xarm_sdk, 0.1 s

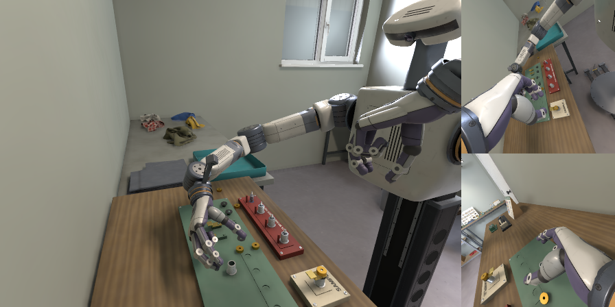R 597 42 80, -54 70 -47, 79 61 0, 88, tips 15 -4 124, 24 98 126, 6 99 125, -10 40 66, -22 39 60. L 380 180 293, 0 0 -100, -23 97 0, 25, tips 15 -27 124, 24 -67 125, 6 -67 125, -10 -40 66, -21 -39 59. Base. Camera 740 439 457, -32 -88 -35, -94 34 0
right.set_servo_cartesian([597.1, 42.4, 80.1, -179.9, -61.8, 127.4])
right.set_gripper_position(776)
right.move_thumb(15.0, -3.8, 124.5)
right.move_index(23.7, 98.2, 125.8)
right.move_middle(6.1, 99.4, 125.5)
right.move_ring(-10.2, 40.1, 66.2)
right.move_little(-21.5, 39.0, 59.6)
left.set_servo_cartesian([379.7, 180.2, 292.6, 179.9, 0.2, -166.9])
left.set_gripper_position(221)
left.move_thumb(15.1, -26.7, 124.0)
left.move_index(23.8, -66.6, 125.4)
left.move_middle(6.3, -66.8, 125.1)
left.move_ring(-9.5, -40.4, 65.8)
left.move_little(-21.5, -39.2, 59.4)
base.move(0.0, 0.0, 0.0)

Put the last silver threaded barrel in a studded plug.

right.set_servo_cartesian([596.7, 42.6, 82.3, -185.1, -54.6, 137.7])
right.set_gripper_position(605)
right.move_thumb(15.0, 8.5, 124.7)
right.move_index(23.7, 87.0, 125.5)
right.move_middle(6.1, 87.9, 125.4)
right.move_ring(-10.3, 40.2, 66.2)
right.move_little(-21.3, 38.9, 59.7)
left.set_servo_cartesian([379.7, 180.3, 292.5, 179.9, 0.2, -166.9])
left.set_gripper_position(223)
left.move_thumb(15.2, -26.5, 124.0)
left.move_index(24.2, -67.3, 125.3)
left.move_middle(6.3, -67.3, 125.0)
left.move_ring(-9.5, -40.5, 65.3)
left.move_little(-21.3, -39.2, 59.4)
